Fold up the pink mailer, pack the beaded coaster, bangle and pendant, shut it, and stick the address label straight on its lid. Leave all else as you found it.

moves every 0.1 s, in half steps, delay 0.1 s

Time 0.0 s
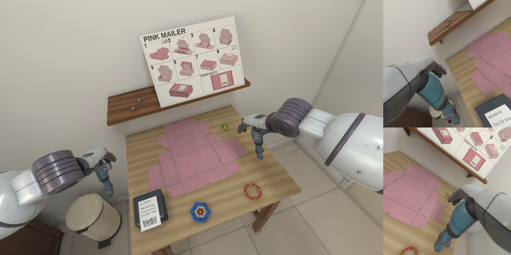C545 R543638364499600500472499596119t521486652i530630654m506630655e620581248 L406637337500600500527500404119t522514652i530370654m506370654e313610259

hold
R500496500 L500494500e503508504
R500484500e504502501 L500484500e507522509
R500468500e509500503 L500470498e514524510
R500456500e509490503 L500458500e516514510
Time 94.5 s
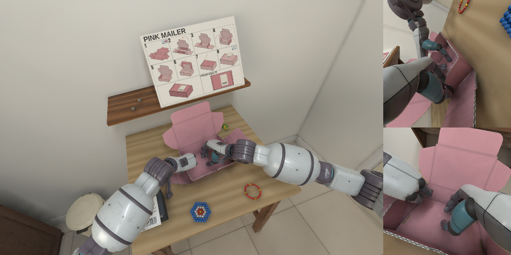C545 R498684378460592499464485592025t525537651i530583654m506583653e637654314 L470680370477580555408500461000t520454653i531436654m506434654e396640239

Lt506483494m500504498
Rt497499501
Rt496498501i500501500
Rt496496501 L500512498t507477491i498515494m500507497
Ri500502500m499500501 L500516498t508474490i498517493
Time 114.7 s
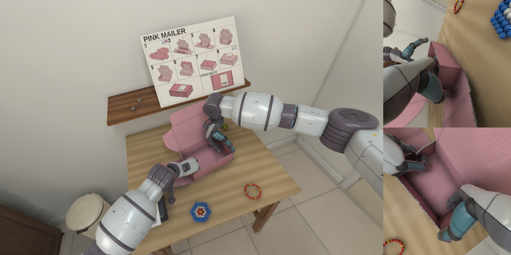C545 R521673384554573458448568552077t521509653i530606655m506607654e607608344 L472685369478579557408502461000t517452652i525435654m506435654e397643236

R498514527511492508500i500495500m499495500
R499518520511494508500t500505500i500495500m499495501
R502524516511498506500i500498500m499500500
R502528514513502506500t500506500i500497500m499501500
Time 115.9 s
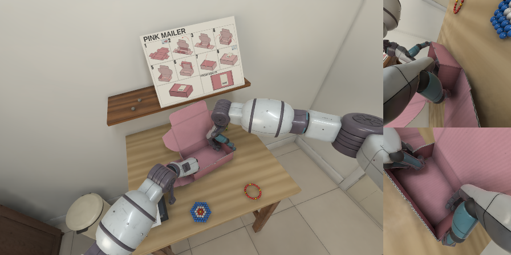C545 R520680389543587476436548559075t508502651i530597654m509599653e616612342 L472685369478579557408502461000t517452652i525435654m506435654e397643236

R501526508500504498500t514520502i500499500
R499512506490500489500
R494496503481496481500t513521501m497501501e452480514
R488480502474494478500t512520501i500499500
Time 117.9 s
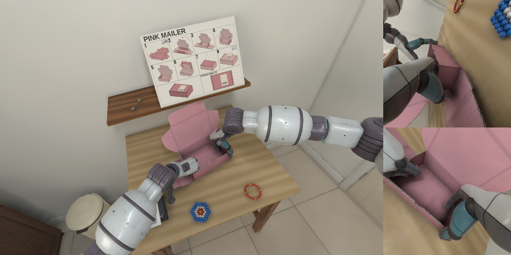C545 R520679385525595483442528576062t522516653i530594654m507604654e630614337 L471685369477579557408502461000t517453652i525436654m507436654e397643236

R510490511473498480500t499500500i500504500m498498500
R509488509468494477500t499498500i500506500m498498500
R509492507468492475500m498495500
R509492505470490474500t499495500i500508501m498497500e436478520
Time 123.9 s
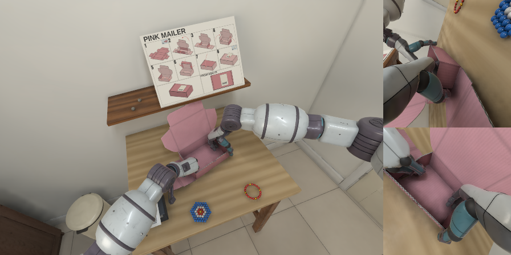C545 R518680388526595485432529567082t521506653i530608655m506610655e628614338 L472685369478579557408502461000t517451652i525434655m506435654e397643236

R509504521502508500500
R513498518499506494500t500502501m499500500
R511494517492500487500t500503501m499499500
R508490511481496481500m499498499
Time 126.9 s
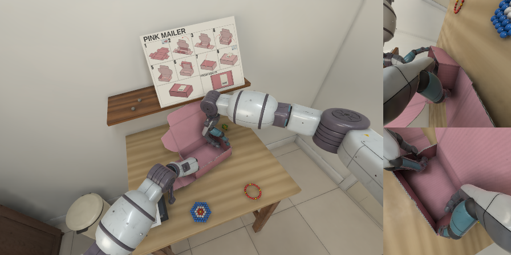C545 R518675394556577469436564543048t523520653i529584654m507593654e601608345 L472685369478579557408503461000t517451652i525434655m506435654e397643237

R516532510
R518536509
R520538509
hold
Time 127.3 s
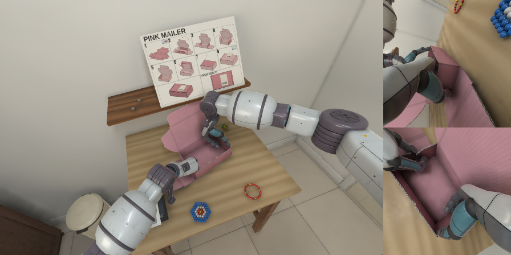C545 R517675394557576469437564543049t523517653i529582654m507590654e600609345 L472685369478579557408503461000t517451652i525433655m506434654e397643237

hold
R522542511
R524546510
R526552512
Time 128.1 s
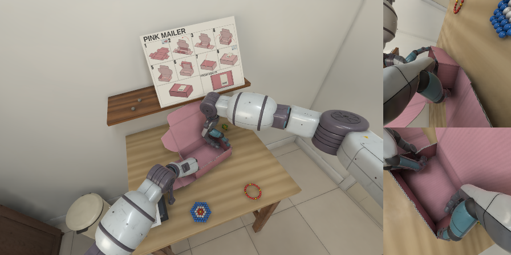C545 R517676394556577471436563544053t523513653i529583654m507588654e600609345 L472685369478579557408503461000t517451652i525433655m506434654e397643237

hold
R521528507491500493500i500501500
R514504502484498488500i500505501m499505501
R506482499484500490500t498504500i500512500m499507500e483480505
R498466498491504497500t497504500i500510500m499502500 L492554499
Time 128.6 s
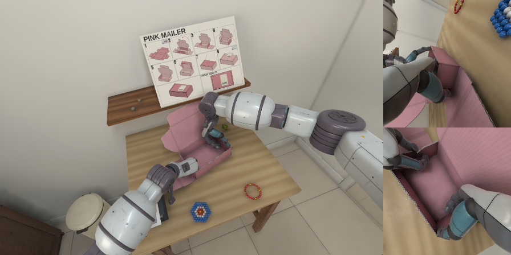C545 R518676393560573468438568540051t524517653i529585655m507593654e598609345 L472685369478579557408503461000t517451652i525433655m506434654e397643236

R490468502504512512500t499501500i500508500m499500500 L494552499
R485484506516518524500t499502500i500502500m499498500 L494550499
R483494511521524533500m500499500
R483496509522524535500t500503500i500498500m500498500
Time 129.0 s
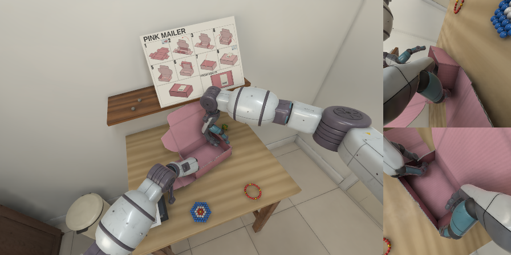C545 R517669392552578465437562546055t521520653i529595655m506596655e603607345 L472685369478579557408503461000t517451652i525434655m506435654e397643236

R485496506522524535500t500503500m500499500
R483496507522524535500t501509499i500494499m500497499
R483498507522526537500t500502500i500497500m500497500
R483498507522526537500t500504500i500496500e571522475
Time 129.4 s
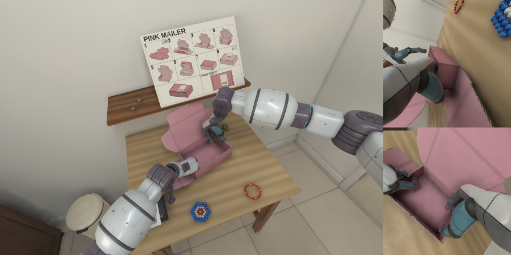C545 R512668394524593473434536566049t522524653i529593655m506594654e619611342 L472685369478579557408503461000t517451652i525434655m506435654e397643236

R483498507522524537500t500511498i500492499m500495499 L492550499
R483504505520522537500t500501500i500498500m500498500
R484524499512516541500t500500501i500499500m500496500
R487546494505508544500t500501500i500499500m500499500
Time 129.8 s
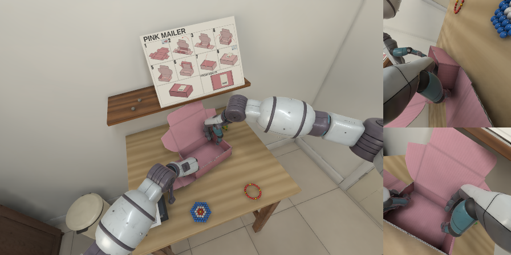C545 R508666395495599487441508581034t522533652i529585654m506589654e632616336 L472685369478579557408503461000t517451652i525434655m506435654e397643236

R491564491501502542500t500499500i501500500
R493570493498500539500t500502500i500497500m500497500
R495574497498500525500t500505500m500498500e522542470
R496572501t501516497i500491498m500495499
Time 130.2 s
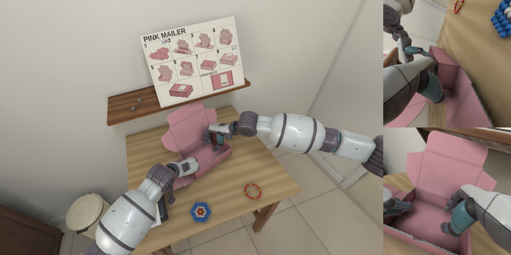C545 R505676393466594489444490582036t522531653i530586654m506587654e642628327 L472685369478579557408502461000t517451652i525434655m506435654e397643236

R494548503t499500500i500500501m500499500
R497522505t499495501i500502501m500499501
R499512504i500504501m500501502
Rt499492502
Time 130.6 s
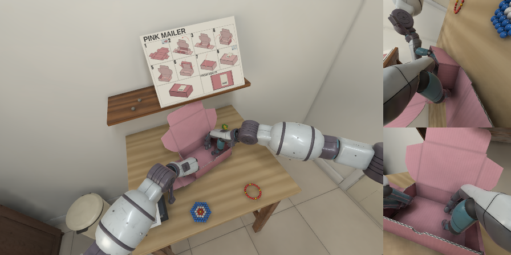C545 R504684392462592489445487582024t522538652i530583655m506583653e642632325 L472685369478579557408503461000t517451652i525434655m506435654e397643236

Rt499492501m500502501 L492548499
Rt499492501 L492544499
R498514502t499491501 L492538499
R504514497498506498500t498491502m500503501 L492536501492506503500
R507514491498510498500t498491502 L492536501492512503500
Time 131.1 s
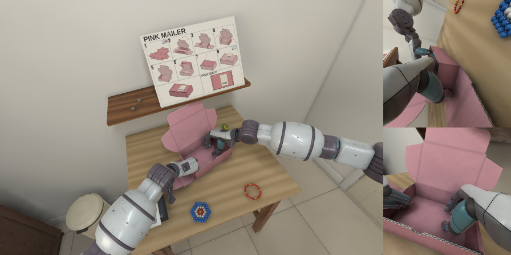C545 R504683392462592489445487582028t522535652i530584654m506583654e642632325 L472685369478580556408502461000t517451652i525434655m506435654e397643237

R510516486500514498500t498491502 L490536502494514501500
R510516484500514500500 L490536504494514501500
R510516486498514500500t497491501 L493536505494514501500
R508516487498514498500t497491501m500499500 L493536507492514501500
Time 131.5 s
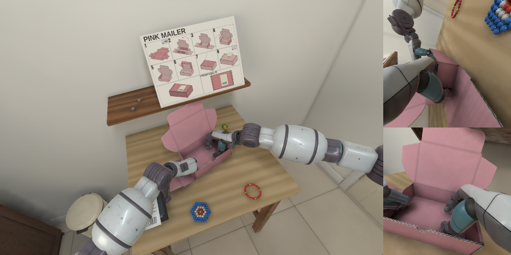C545 R506683390461592492452487587031t522533653i530584654m506586655e645634323 L471685369483580558405502470000t518451652i525433655m506435654e395640237

R508516487500514498500t497490501m500498499 L493538507492514501500
R510516486500514498500 L493538507494514501500
R510516486500514498500 L495538509494516501500
R510514486502514498500 L495538509494516501500
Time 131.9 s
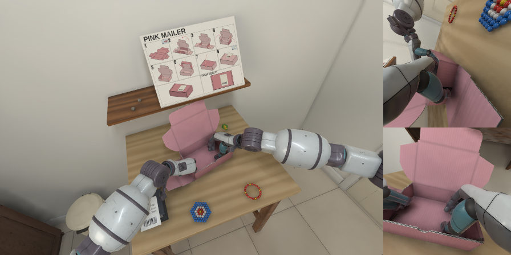C545 R508683387461592495461488591031t522533653i530584654m506584654e646637321 L471685370489580559402502479000t518451652i525433655m507436654e395638238

R508514485502514500500 L498538511494514501500
R508514487500514500500t496491500e508512487 L498538511494514501500e506498515
hold
hold
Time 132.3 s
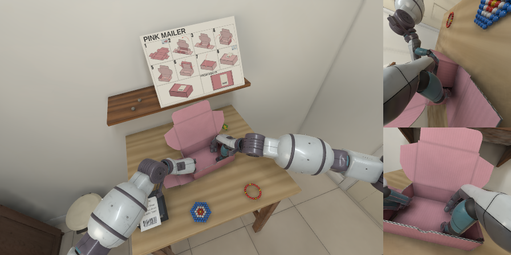C545 R510683384461592499470488595033t522531654i530584654m506584654e648639318 L472685371495580560401502489000t518451652i525434655m507436654e395637240

R500514500
hold
R500516500502502500500t497494501
R500522502
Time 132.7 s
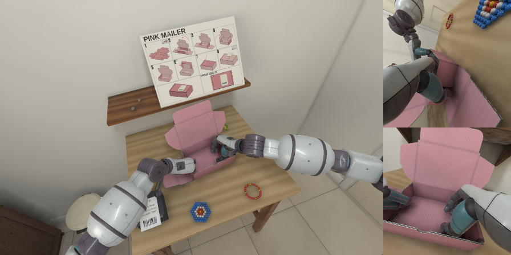C545 R510683384461592500472488595034t521530653i530584654m506584654e648639318 L472685371496580560401502490000t518451652i525434655m507436654e395636241

R500528500t497495501
R501528496
R502528489
R502528488502500500500
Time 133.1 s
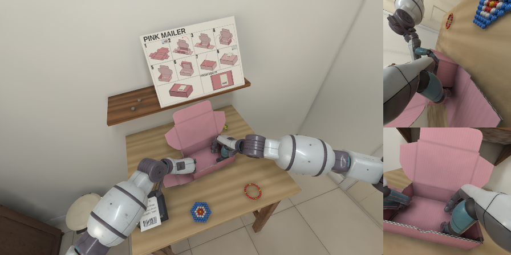C545 R511683383461592499472489595032t522532653i530584654m506584654e648639318 L472685371496580560401502490000t518451652i525434655m507436654e395636241

R502526486
R501526484
R503526483
Rt497490500
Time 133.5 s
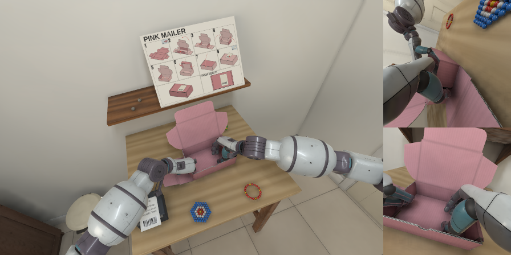C545 R511683380462593499472490595029t521535653i530584654m506584654e649639317 L473685371496580560401503490000t518451652i525433655m507435654e395636241

R501526494t497489501
Rt497488501m500500501
Rt497488501
Rt497487501
R501532496m499501501
R501538494t496486501
R501542494
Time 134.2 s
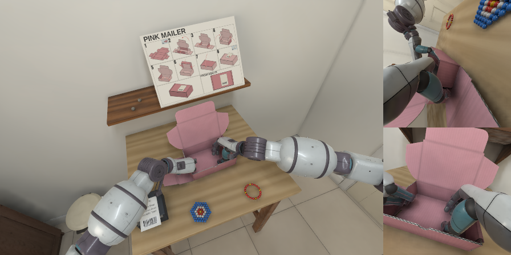C545 R511683380462593499472489595029t521534653i530584654m506583654e649640317 L473685371497580559400503491000t518451652i525433655m506435654e395636241

R501546494m500502501
Rt497485501
R501548494
Rt496484501
Rt496483501m499503501
hold
Rt496482501
Rm499503502 L497508507500500500500
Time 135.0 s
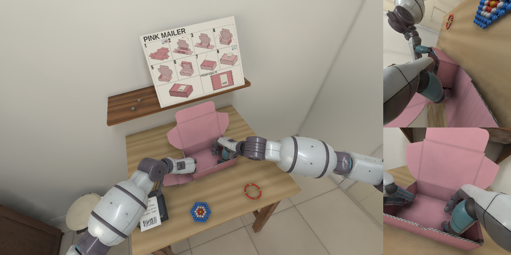C545 R511683380463593499472490595029t521534653i530584654m506584654e649640317 L473685371496580560400503491000t518451652i525433655m506435654e395637241

Rt496481501
R501548494 L499508506498500500500
Rt496481501
hold
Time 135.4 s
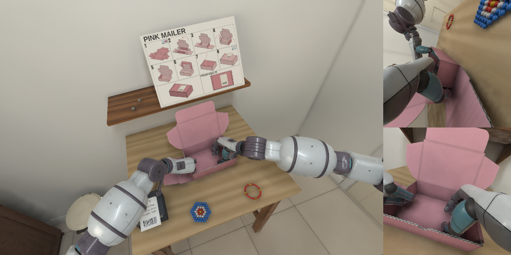C545 R511683380463593499472490595030t521533653i530584654m505583654e649640317 L473685371497580560400503491000t518451652i525434655m507435654e395637241

Rt497481501m500505503 L499504504
L499504504500500500500
Rt497481501m500506503
hold
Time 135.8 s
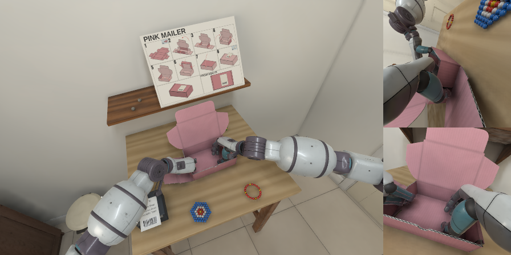C545 R511683380463593499472490595030t522532652i530584654m506582654e649640317 L473685371497580560400503491000t518451652i525434655m507435654e395637241

Rm500507503
Rm499508503 L501504504
Rt496481502
Rm499509504
hold
Rt498490501i500499500m500505502 Lt503484494i503514495m500505497
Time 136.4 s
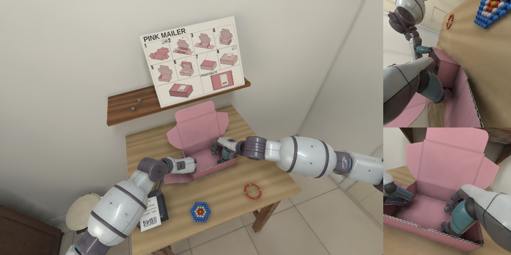C545 R511683380463593499472490595030t522533653i530584654m506582654e649640317 L473685371497580560401503490000t518452652i525434655m507435654e395637241

Rt499500500i500497499m500501500 Lt501496499i501503499m500501499
Rt500505499i500494499m500499500 Lt500501500i499500500m500499500
Rt500505499 Li499499500
R501548494i500498500 Lt500501500m500499500
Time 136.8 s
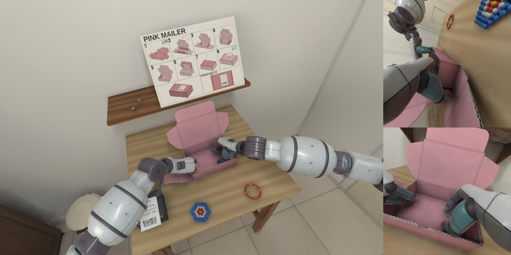C545 R512684380463593498471490595026t522535652i530580654m506584653e649639317 L473685371497580560400503491000t518453652i525432655m506434654e395637241

Rt499500500i500501500m499499501 Li500499500
Rt498497501i500503501 Lt500504500i499497499m500496500
Rt498495501m499500502 Lt502509500i500490499m500490500
Ri500502500 Lt503515501i502485499m500489500
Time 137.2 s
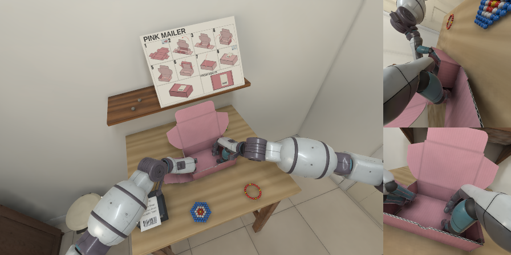C545 R511684380462592500471488595022t524539652i530581654m506583652e649640316 L473685371497580560400503491003t518454652i524430655m506431654e395637241

Rt498494501i500502500m500501502 Lt504518501i504488500m500489500
Lt504517501i503495500
Lt504512500i503500500
Rt498493501m499501502 Lt503509500i502499500m499497500
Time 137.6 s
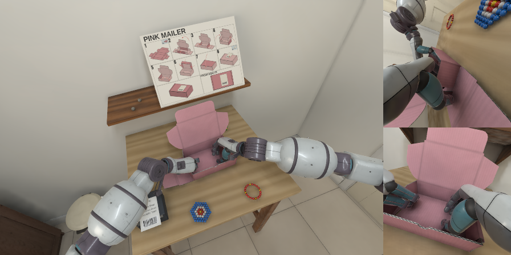C545 R512684380462592500471488595023t524539652i530583654m507583652e649640316 L473685371497580560400503491034t521472653i528417654m506419654e395637241

Lt502505500
Lt499496501
hold
Lt499494500
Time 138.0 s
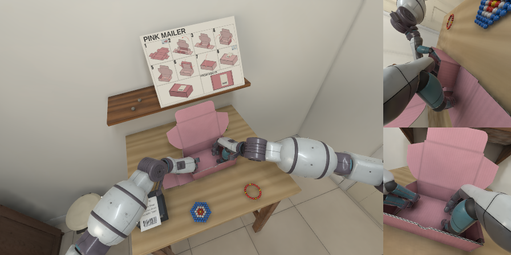C545 R511684380462592500471488595023t524539652i530583654m506583652e649640316 L473684371497580560400503490039t522475653i529417654m505416654e395636241

Lt500494500
Lt500495499i500502500m500502500
Ri500501500 Lt501489498i500506499m501504499
Lt501485497i500510498m501505499
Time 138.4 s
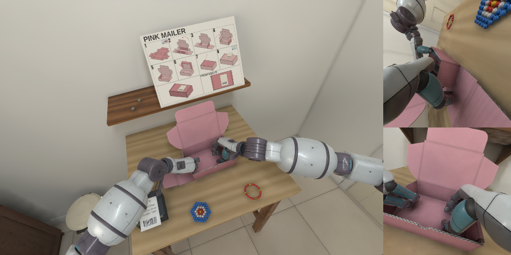C545 R511684380462592500471488595023t524539652i530583654m506583652e649640316 L473684371497580560400503490031t521469653i529417654m505417654e395636241

Lt501489498i500507498m500503499
Lt501495499i500503499m500501499
Lt500503501i500497501m500498500
Lt500509502i500493502m500496501
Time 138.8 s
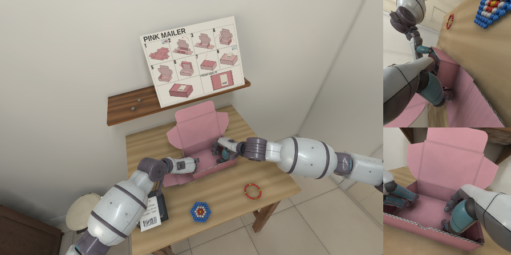C545 R511684380462592500471488595024t524539652i530584654m506582652e649640316 L473685371497580560400503491013t522457651i529425652m506421653e395637241

Lt500511503i500491502m500495502
Lt500511502i501492501
Lt500509502i501494501
Li501496501
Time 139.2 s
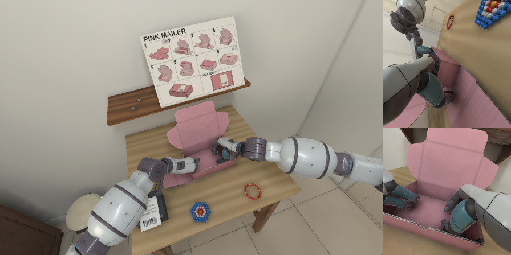C545 R511684380462592500471488595024t524539652i530584654m506583652e649640316 L473684371497580560400503491030t521467653i530417654m506416655e395636241

Lt501504501i500496501
Lt501503500
hold
Lt502502500m500499500
Lt502501500
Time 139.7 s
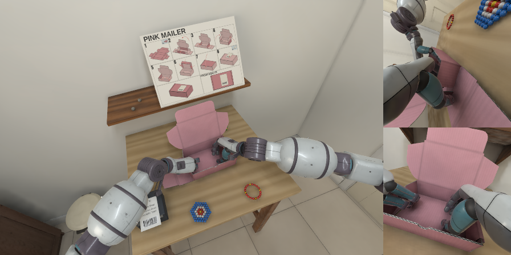C545 R511684380462592500471488595024t524539652i530584654m506583652e649640316 L473684371497580560400503491036t520471654i530415655m506416655e395636241

L499506504498498500500i500497501
L497506507492492503500t502500500
L499498508491484506500i500497500m500499500
L508470511492474503500t501500500i501498500
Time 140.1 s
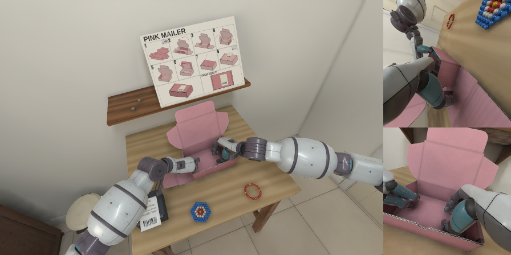C545 R511684380462592500471488595024t524539652i530584654m506583652e649640316 L472684371495581558401502488037t522472653i530413655m506415655e395636242

L514440510492468503500t500501500m500498500
Ri500499500 L511422508490466502500t499500500i500501500
Rt498494501 L507426505488466498500t499501500i500500499m500497500
L496430501481464493500t499504500i499497500m500495500
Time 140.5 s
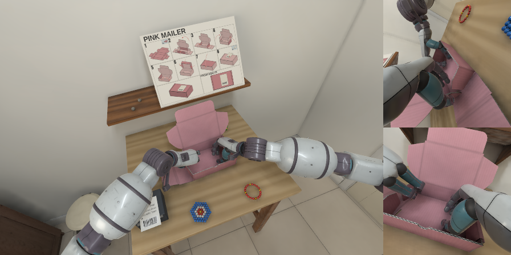C545 R511684380462592500471488595024t524539652i530584654m506582652e649640316 L474674372482584550405499468039t522472653i530412655m506413655e395633246

L489434496476462490500t499501500i500499500m500498500
L485436494476460488500t500504500i500496500m500497500
L487444496478466487500t500506500i500494500m500495500
Ri500501500 L494468499485480492500
